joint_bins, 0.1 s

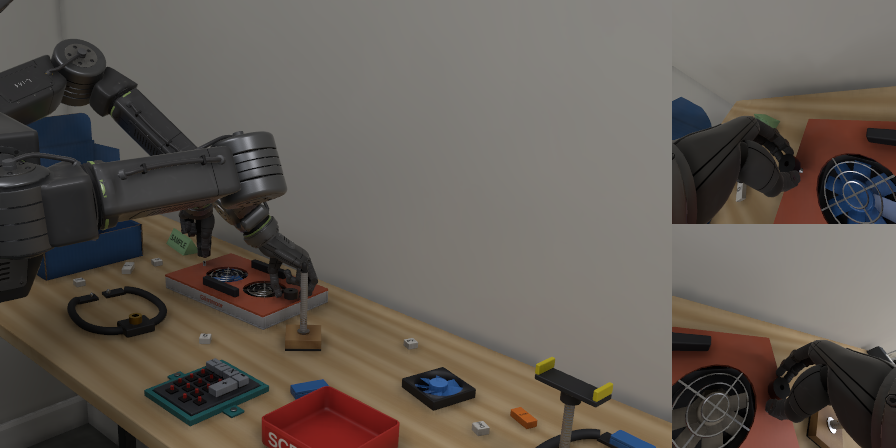R joints 94 7 -117 79 63 -77 116, 591 -28 43, 0 1 -100, 82 -57 -1, 30, tips 13 18 105, 20 61 105, 5 61 106, -8 34 55, -18 33 50. L joints 110 25 -134 98 76 -79 138, 544 205 63, 0 0 -100, -44 -90 0, 18, tips 13 -23 104, 20 -54 105, 4 -55 105, -9 -36 47, -18 -35 43. Torso joints 671. Base. Camera -202 -1167 629, 59 75 -31, 79 -61 3

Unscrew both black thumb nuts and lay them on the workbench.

129 127 126 128 129 129 128 96 128 128 128 128 128 128 128 128 128 128 128 128 128 128 128 128 128 128 128 128 128 128 11 128 128 128 128 128 128 128 128 128 128 128 128 128 128 128 128 128 128 128
